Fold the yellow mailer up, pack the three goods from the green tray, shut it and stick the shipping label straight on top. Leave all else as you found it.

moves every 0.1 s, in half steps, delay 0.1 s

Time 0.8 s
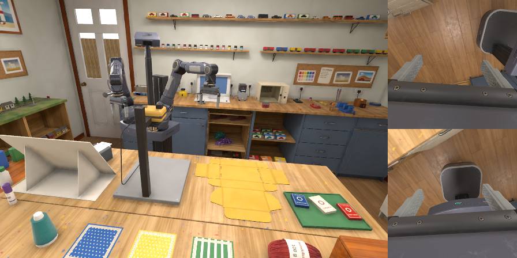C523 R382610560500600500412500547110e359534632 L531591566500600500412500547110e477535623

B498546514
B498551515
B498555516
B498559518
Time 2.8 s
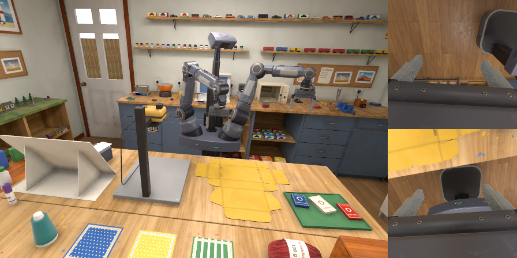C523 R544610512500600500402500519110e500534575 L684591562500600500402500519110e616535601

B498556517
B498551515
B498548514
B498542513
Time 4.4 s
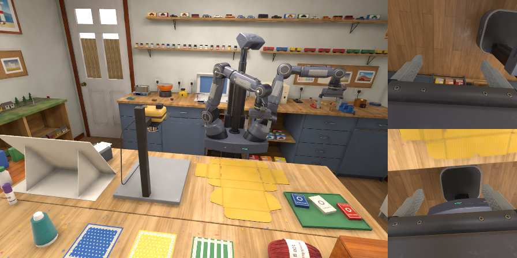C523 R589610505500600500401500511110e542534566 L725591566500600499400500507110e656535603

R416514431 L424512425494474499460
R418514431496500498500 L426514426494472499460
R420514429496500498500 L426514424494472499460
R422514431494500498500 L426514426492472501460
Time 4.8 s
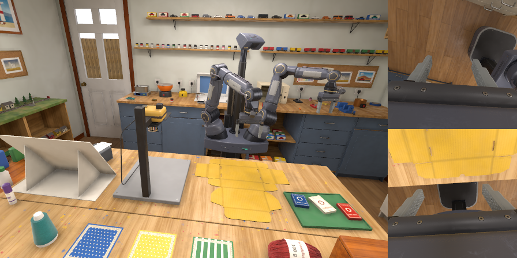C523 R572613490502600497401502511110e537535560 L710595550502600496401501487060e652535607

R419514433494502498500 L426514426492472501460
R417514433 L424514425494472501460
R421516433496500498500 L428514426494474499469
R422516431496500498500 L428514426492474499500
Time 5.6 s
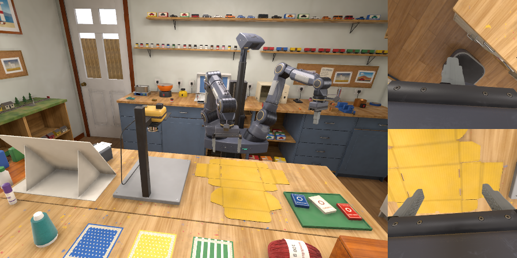C523 R538621460506599492401507511110e527546542 L679601517505599488414498449000e655534599

R455510462 L428514426492474499500
R485502489 L430514428492472501500
L430512428492472501500
L430514428494474499500
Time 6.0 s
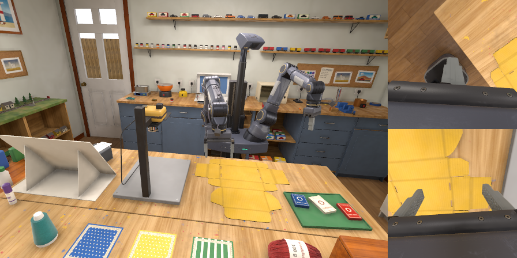C523 R532622455506599491401507511110e526549538 L663605500508598485426496433000e659533587

L428516426494472499500
R500500502 L430518426492472499500
L430520428492474499500
L428524428492474499500
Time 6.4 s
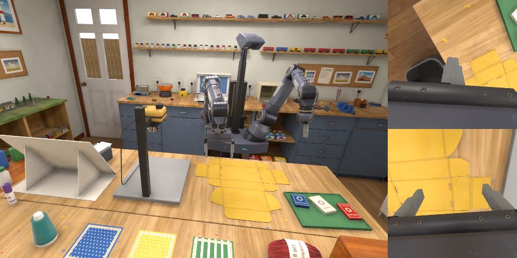C523 R533622455506599491401507511110e526549538 L648609484512598482441493420000e661535568

L428526428494472499500
L432524430494472499500
L430524428492472499500
L430526428492472501500
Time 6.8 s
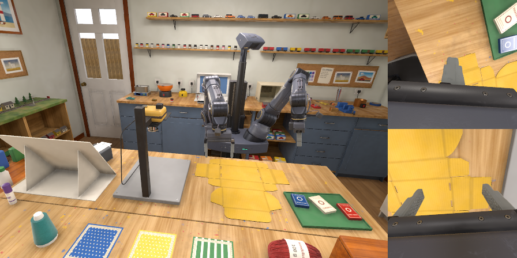C523 R533622455506599491401507511110e526549538 L633614468516597481459490409000e656540547

L432526428492474501500
L430526428492474499500
L430526428492474499500
L435524432494474499500
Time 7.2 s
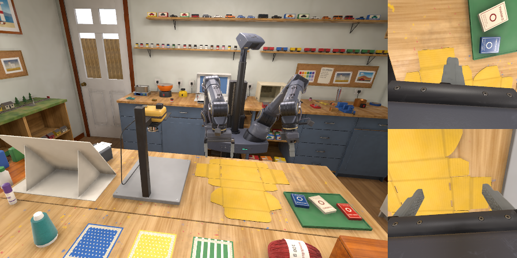C523 R532622455506599491401507511110e526549538 L617621452520596481478485404000e644548529

L461514459496484500500
L487504489
hold
L502496502498500500500
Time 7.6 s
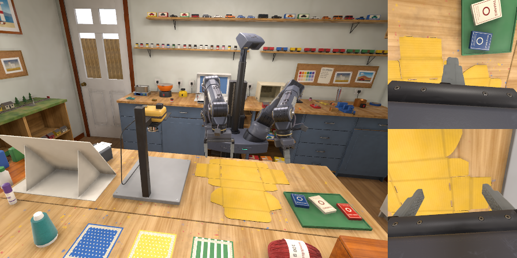C523 R532622455506599491401507511110e526549538 L612623446522596481485484403000e639551524

hold
L500500502
R500508502e502512498 L502510502e504514496
R500524502e504528498 L502524502e504530496
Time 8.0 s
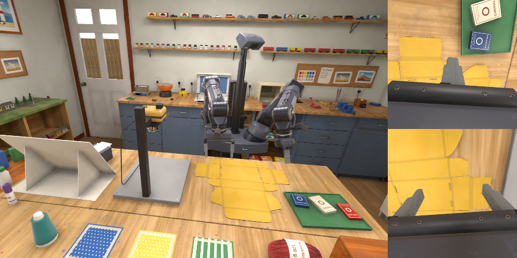C523 R532623455506599491401507511110e526549538 L612623446522596480485483403000e639552524

R500542502e502540498 L500540502e500542496
R500550502e500544496 L498550502e498546496
R500548502e500544496 L500550502e498544496
R500538502e500542498 L502538502e498540498
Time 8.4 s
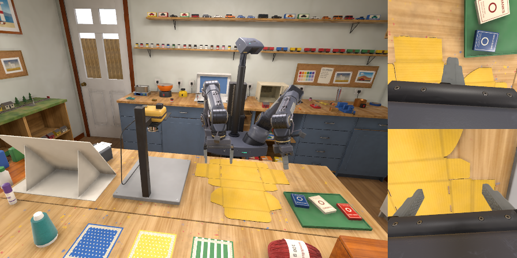C523 R532633455506599491401507511110e526558538 L612633446522596480485483403000e639561523

R500536502e500542498 L500534504e498542500
R500528502e500540500 L500526504e500542500
R500514502e500530500 L500516502e500530500
hold
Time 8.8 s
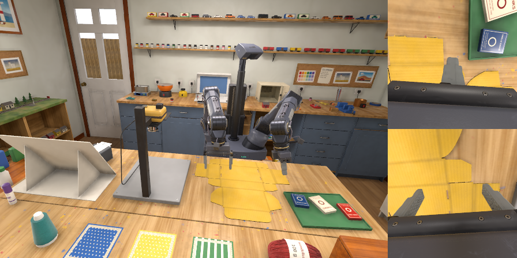C523 R532639455506599491401507511110e526565538 L613640446522596480485483403000e639568524

hold
hold
R500502502 L500500502
R500504502 L500502502
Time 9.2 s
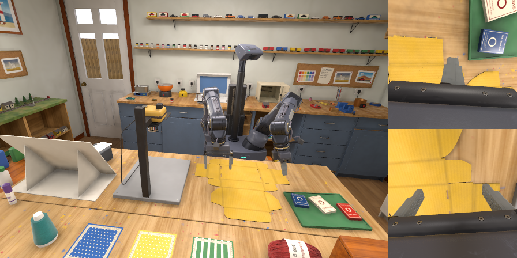C523 R532639455506599491401507511110e526565538 L613639446522596480485483403000e639568524

R498522502 L498522500
R494546499498502498500 L496544500
R494558498 L494558498500502500500
R494558499 L494558498
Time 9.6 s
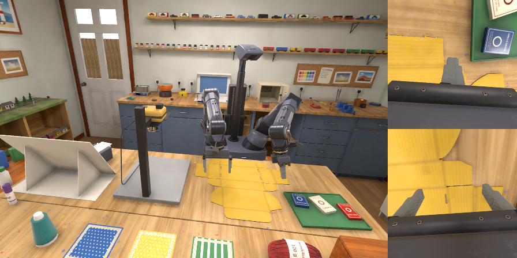C523 R531648455506599490401508512110e525567536 L612648446522596480484483403000e639570522

R498548502 L496548500
R499536506 L499534506
R502518520 L502518522
R505504539 L505504539
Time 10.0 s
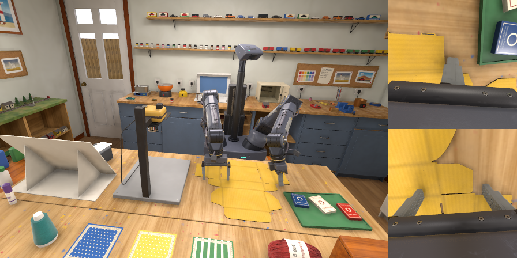C523 R531655456506599489401507511110e525568535 L611655446522595479484483403000e638571521

R506504553 L506502553
R505504557 L507502555
R506504553 L508502553
R507504555 L508502553e516484521
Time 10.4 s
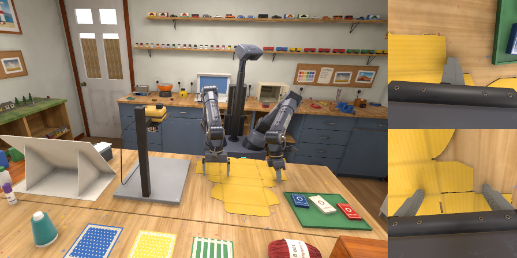C523 R532655465506599489401507510110e524562542 L613655456521595479484482403000e641566527

R507504555 L506502553e516486521
R510502553 L506500553502498500540
R520488550504502500500 L500474548502498500540
R534476547504502502500 L492446544502500500540
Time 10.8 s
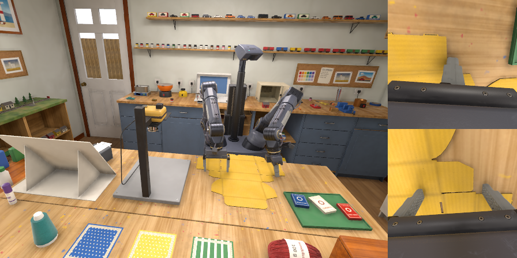C523 R535655476505599490401506511110e524558550 L613654467521596480485483403002e644562533

R546476546500502504500 L486442553500500500540
R553490557499500506500 L480460575500500502540
R557500561501500506500 L477474586495500508540
R555504559501500506500 L476480590491502513540
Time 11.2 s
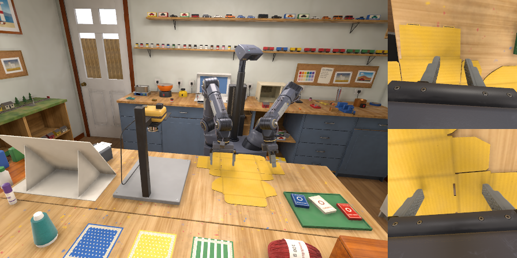C523 R546652487501600491401502511110e528553557 L609644481519596478485481403059e647555545

R537512539 L473484588489502517540
R513520515 L465488585489502517536
R500524502 L453498580491502517500
R500524500 L445504576491500517500
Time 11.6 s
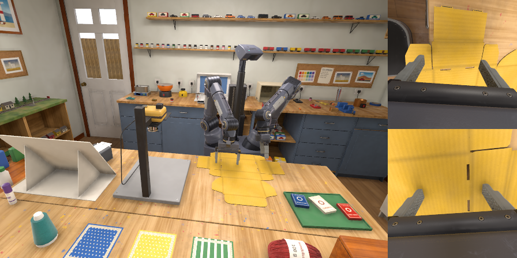C523 R550656491499600491401500511110e530553558 L602642499507595469486470405110e652551560

R500518500 L440508573491500517500
L442510565491502515500
L460508543493502511500
L485502517
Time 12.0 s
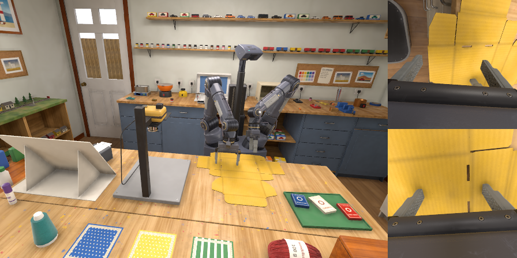C523 R550656491499600491401500512110e530553558 L591644513496593463489462408110e653550565

hold
hold
hold
hold
L499522488
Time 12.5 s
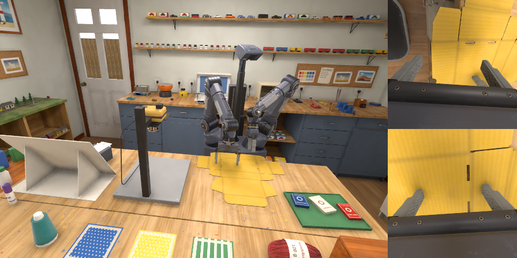C523 R550656491499600491401500512110e530553558 L590644513496593463490462408110e653550565

L498544478
L496552472
L496540472
L498502476501498506500
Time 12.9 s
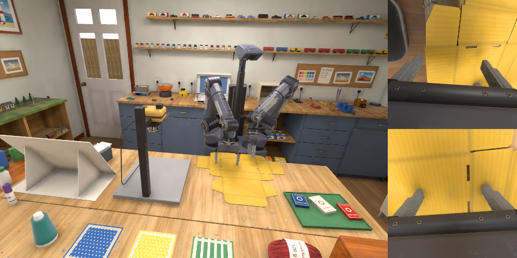C523 R550656491499600491401500512110e530553558 L590654507496593463489463408110e647551556

L498466482505500514500
R500518502 L496454482510500521500
L494462477516500525500
L492470473522502528500
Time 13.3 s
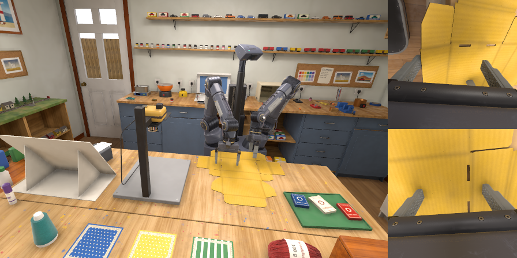C523 R550656491499600491401500512110e531553558 L590647504484594471494470405110e653551560

L491478469524504526500
L491484467524506524500e519516467
L491486465522506524500e518520457
L494488457522506524500
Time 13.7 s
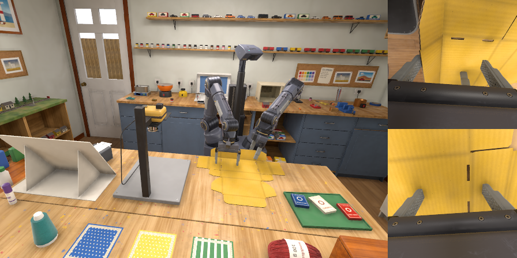C523 R550656491499600491401500513110e531553558 L588644498466594490493488401110e657554554

L496490451518506520500
L496498448509504511500
R500518504 L495506445502502504500
L495520445
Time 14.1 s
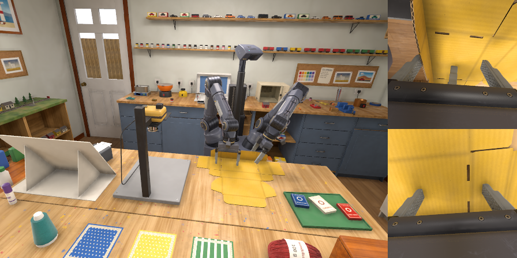C523 R550656491499600491401500513110e531553558 L587643487458591501491497400110e658560543

L496530453
L498524472
hold
L501506494
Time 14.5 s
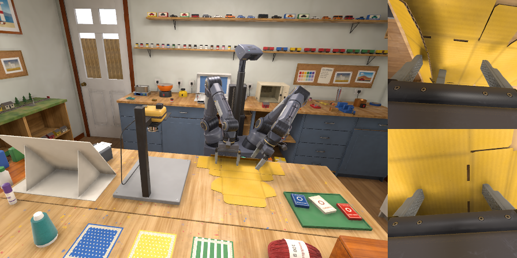C523 R550656491499600490401500513110e531553558 L587647482457590502491498400110e656563537

hold
hold
L502502498
L503486508
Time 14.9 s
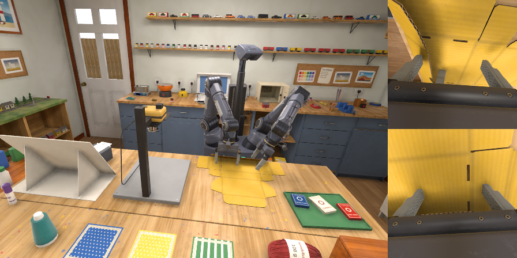C523 R550656491499600491401500513110e531553558 L587647482457590501491498400110e656563537

L504468522
L503460536
L503462538498500498500
R500518504492498499500 L504458502501496492500
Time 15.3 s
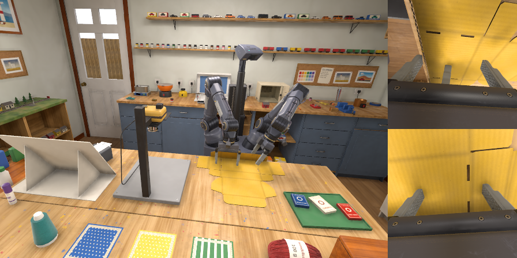C523 R550656491499600491401500513110e531553558 L588640488458591500492496400110e657558545

R499518506486498501500 L503456460503494484500
R499518508482498500500 L506472428504492480500
R499518508484496501500 L507496414504492480500
R499520510484496501500 L506512408504492480500e458540422
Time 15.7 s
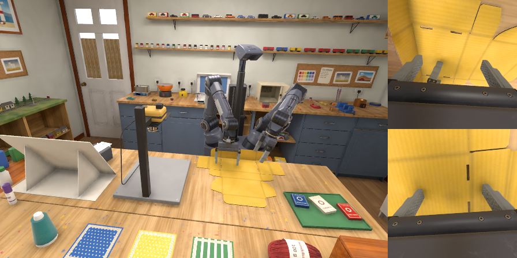C523 R550655491497597478401500513110e531551563 L590635474470595500497500400110e651561536

R499520510484496501500 L499520412504492480500
R499520510484496501500 L495528411504490480500
R499520510484496501500 L491530415504490480500
R499520508484498501500 L489532415504492480500
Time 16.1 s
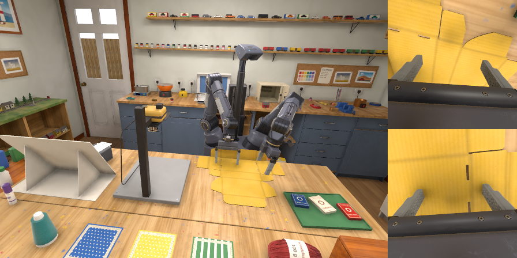C523 R550655491496593464401500512110e533549568 L589640455484599503504503400110e639572520

R499520508488496501500 L487536417504492480500
R499520508494496499500 L488546423504492480500
L491550435502492482500
L493536461501494488500
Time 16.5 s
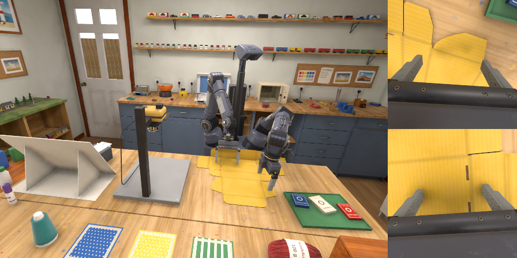C523 R550655491495590456401500512110e536548571 L587649439497600506511506401110e621591507

hold
hold
hold
hold
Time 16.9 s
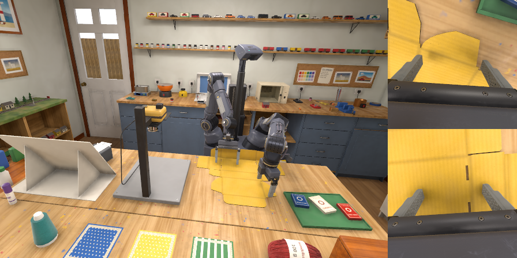C523 R550655491495590456401500512110e536548571 L587651437499600506512506401110e618595506

hold
hold
L500498502
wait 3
L500520502498502500500
L500536504498504500500
L501528508
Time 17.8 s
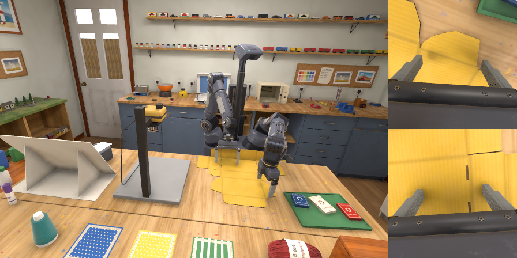C523 R550655491495590456401500512110e536548571 L587654437499600505511505401110e619594506

L501508512
L503506516
L502504518
L501500514507500511500
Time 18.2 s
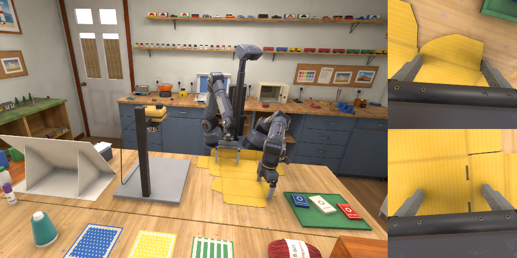C523 R550655491495590456401500512110e535548571 L587656438499600503510503401110e622590507

L499496512508500523500
L499496512509502531500
L497494510509500533500
L493494509510492525500
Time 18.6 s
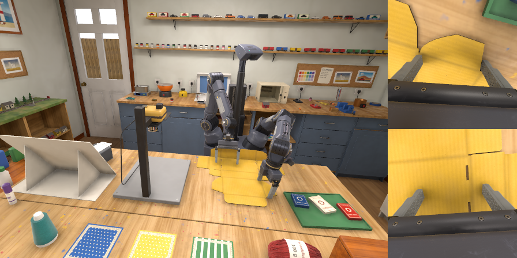C523 R550655492495590457401500511110e535548571 L588654439483598505509507401110e631590507

L489496509509484513500
L487496507510482505500
L487492507510482505500
L489478507509486515500e516506497
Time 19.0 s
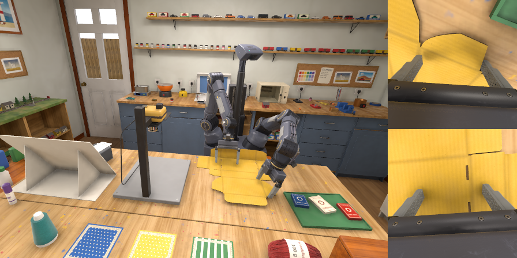C523 R550655492495590457401500511110e535548571 L586653439473596507520513403110e632590507

L493460509510490523500e530504501
L495450512510492527500
L495446518508492525500
L495440530506498521500
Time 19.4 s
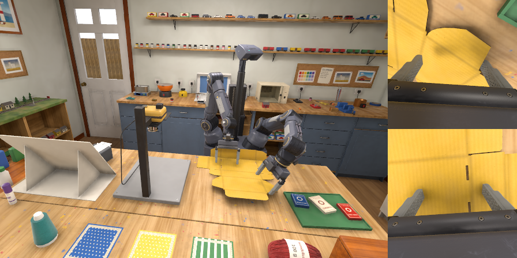C523 R550655492495590457401500511110e534548571 L586645439458590508525521405110e639589508

L498438542505504516500
L497440556503508514500
L499448564501512512500
L500458568499516512500
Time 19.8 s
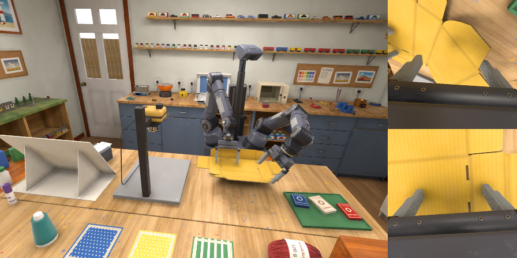C523 R550655492496590457401500510110e534548571 L587632447448585508521522405110e648580515

L503468562497518512500
L503480554493522513500
L504492549489524515500
L502500544487524517500e542496522
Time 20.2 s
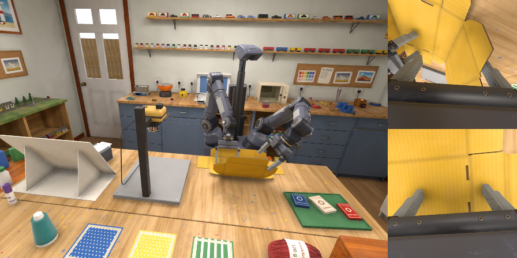C523 R550655492496590457401500510110e534548571 L588626458442581511506518402110e656574523

L499508536489522515460e539502515
L495514514495514512460
L493516493501508508460
L494518481504504504460
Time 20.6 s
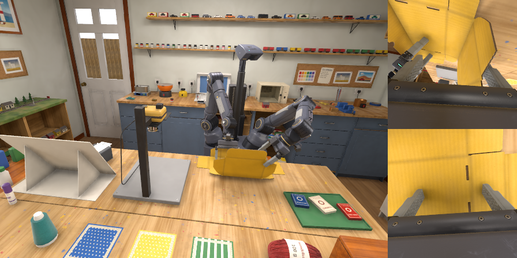C523 R550655492496590457401500510110e534548571 L588628463436576513492511401094e661576523

L494518479504502504460
L494518479504502504460
L494520481504502502460
L494520481504502502470
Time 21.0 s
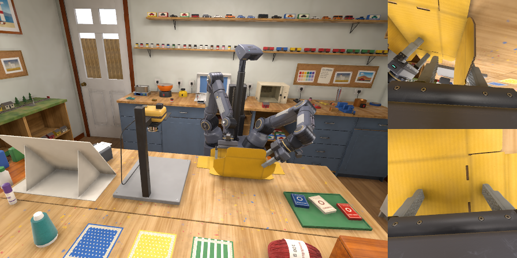C523 R550655492496590457401500510110e534548571 L587632458433573516490513401037e659581518

L494520481504502504500
L494520481504502504500
L495516484
L497510490502500502500
